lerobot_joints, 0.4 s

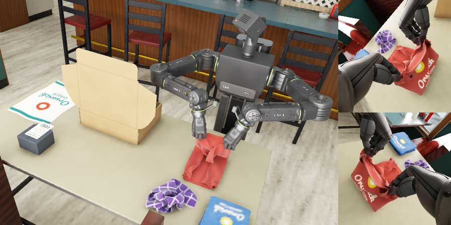R joints 83 38 -81 106 78 -74 47, 493 -62 151, -33 5 -94, 87 41 -28, 0, tips 13 32 105, 18 44 106, 2 44 105, -10 39 103, -23 40 92. L joints 99 38 -102 106 87 -61 50, 493 58 152, -33 -6 -94, -87 41 28, 0, tips 13 -33 105, 18 -43 106, 4 -41 105, -10 -38 102, -23 -40 91. Torso joints 685. Base. Camera 1571 153 1031, -77 -28 -58, -40 91 9
{"right_j1.pos": 82.8, "right_j2.pos": 38.3, "right_j3.pos": -81.1, "right_j4.pos": 105.7, "right_j5.pos": 78.2, "right_j6.pos": -74.1, "right_j7.pos": 47.2, "right_grip.pos": 0, "right_thumb_x.pos": 12.8, "right_thumb_y.pos": 31.8, "right_thumb_z.pos": 105.3, "right_index_x.pos": 18.4, "right_index_y.pos": 43.5, "right_index_z.pos": 105.9, "right_middle_x.pos": 1.9, "right_middle_y.pos": 43.7, "right_middle_z.pos": 105.4, "right_ring_x.pos": -10.4, "right_ring_y.pos": 38.7, "right_ring_z.pos": 102.7, "right_little_x.pos": -23.3, "right_little_y.pos": 39.7, "right_little_z.pos": 91.7, "left_j1.pos": 99.2, "left_j2.pos": 37.5, "left_j3.pos": -101.5, "left_j4.pos": 105.8, "left_j5.pos": 86.7, "left_j6.pos": -60.6, "left_j7.pos": 50.0, "left_grip.pos": 0, "left_thumb_x.pos": 12.8, "left_thumb_y.pos": -33.3, "left_thumb_z.pos": 104.9, "left_index_x.pos": 18.3, "left_index_y.pos": -43.0, "left_index_z.pos": 105.8, "left_middle_x.pos": 3.7, "left_middle_y.pos": -40.9, "left_middle_z.pos": 104.9, "left_ring_x.pos": -10.5, "left_ring_y.pos": -37.8, "left_ring_z.pos": 102.4, "left_little_x.pos": -22.8, "left_little_y.pos": -40.3, "left_little_z.pos": 91.3, "t1.pos": 684.7, "forward.pos": 0.0, "left.pos": 0.0, "turn_left.pos": 0.0}

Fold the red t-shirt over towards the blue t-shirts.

{"right_j1.pos": 87.0, "right_j2.pos": 29.4, "right_j3.pos": -90.2, "right_j4.pos": 82.7, "right_j5.pos": 89.0, "right_j6.pos": -69.6, "right_j7.pos": 34.1, "right_grip.pos": 0, "right_thumb_x.pos": 19.7, "right_thumb_y.pos": 75.8, "right_thumb_z.pos": 74.7, "right_index_x.pos": 14.5, "right_index_y.pos": 18.4, "right_index_z.pos": 91.6, "right_middle_x.pos": 4.2, "right_middle_y.pos": 30.5, "right_middle_z.pos": 98.3, "right_ring_x.pos": -10.3, "right_ring_y.pos": 38.8, "right_ring_z.pos": 102.4, "right_little_x.pos": -22.7, "right_little_y.pos": 40.4, "right_little_z.pos": 91.6, "left_j1.pos": 93.9, "left_j2.pos": 28.1, "left_j3.pos": -100.8, "left_j4.pos": 82.7, "left_j5.pos": 95.7, "left_j6.pos": -63.3, "left_j7.pos": 35.0, "left_grip.pos": 0, "left_thumb_x.pos": 20.1, "left_thumb_y.pos": -76.0, "left_thumb_z.pos": 74.8, "left_index_x.pos": 14.4, "left_index_y.pos": -17.5, "left_index_z.pos": 91.6, "left_middle_x.pos": 4.4, "left_middle_y.pos": -28.7, "left_middle_z.pos": 97.7, "left_ring_x.pos": -10.4, "left_ring_y.pos": -38.4, "left_ring_z.pos": 102.4, "left_little_x.pos": -22.7, "left_little_y.pos": -40.3, "left_little_z.pos": 91.3, "t1.pos": 685.9, "forward.pos": -0.1, "left.pos": 0.1, "turn_left.pos": 0.0}
